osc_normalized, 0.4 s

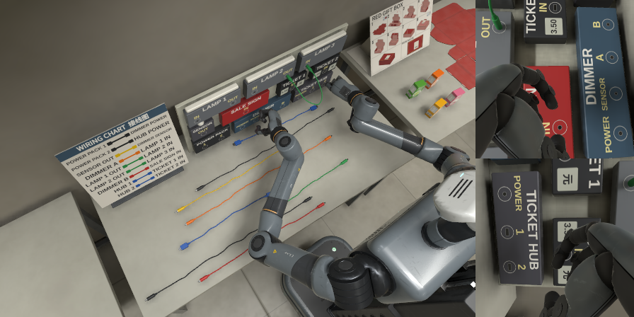R 651 -376 139, 46 -64 -61, 88 42 22, 16, tips 17 24 107, 26 69 109, 6 44 75, -13 40 66. L 699 18 164, 71 35 -61, -57 79 -22, 19, tips 17 -22 108, 26 -71 109, 6 -44 75, -13 -40 67. Base. Camera 185 489 1279, 35 -25 -90, -58 -81 0

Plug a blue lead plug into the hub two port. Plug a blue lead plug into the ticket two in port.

[0.002, 0.134, -0.280, -0.018, -0.006, -0.445, 0.66, 0.000, 0.000, 0.000, 0.000, 0.000, 0.000, 0.000, 0.000, 0.000, 0.000, 0.000, 0.000, 0.122, 0.249, -0.312, 0.009, -0.020, 0.271, 0.60, 0.000, 0.000, 0.000, 0.000, 0.000, 0.000, 0.000, 0.000, 0.000, 0.000, 0.000, 0.000, 0.000, 0.000, 0.000]
